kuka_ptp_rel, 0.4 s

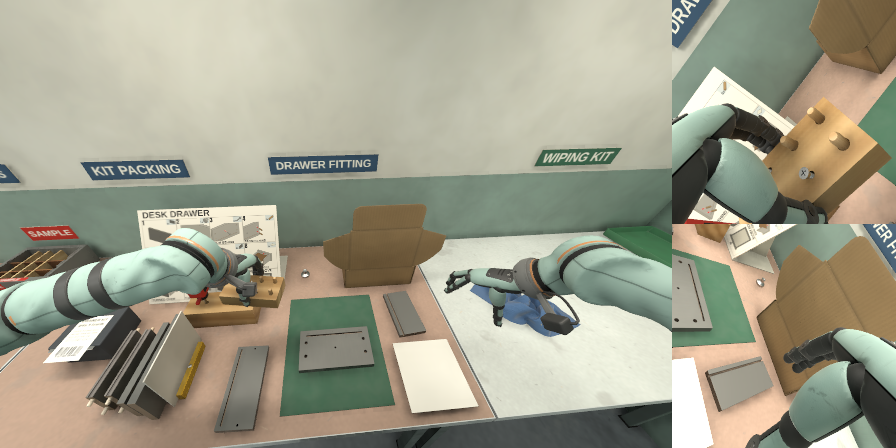R joints 33 88 -27 127 101 -62 26, 406 -263 230, 0 0 -100, 76 65 0, 81, tips 13 -10 103, 18 89 104, 3 90 105. L joints 54 67 -42 134 85 -107 102, 428 197 235, 0 0 -100, -100 6 0, 53, tips 14 -5 105, 18 -71 105, 5 -71 105. Torso joints 290. Base. Camera 121 6 632, 81 3 -59, 3 -100 0

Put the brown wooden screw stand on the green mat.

R: PTP_REL {A1 0.16, A2 0.14, A3 0.01, A4 0.53, A5 -0.27, A6 -0.12, A7 0.67}
L: PTP_REL {A1 -0.39, A2 0.49, A3 0.35, A4 0.41, A5 -0.05, A6 0.34, A7 -0.12}
L: GRIP(38.3)
